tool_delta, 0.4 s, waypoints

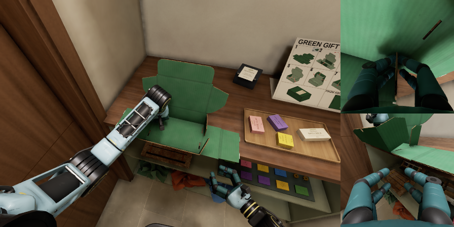R 186 633 220, -52 18 83, 85 0 53, 30, tips 18 -23 131, 19 23 131, -19 23 131, -19 -23 131. L -58 583 466, -9 93 36, -98 -2 -20, 0, tips 17 5 130, 19 -7 129, -19 -14 131, -19 13 132. Base. Head 10 50. Camera 1427, 0 77 64, 100 0 0

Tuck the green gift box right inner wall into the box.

R486499506499506501499i500500500m500500500r500500500 L508499514499501500500t501478489i500531477m500500500r500501500 B500500500
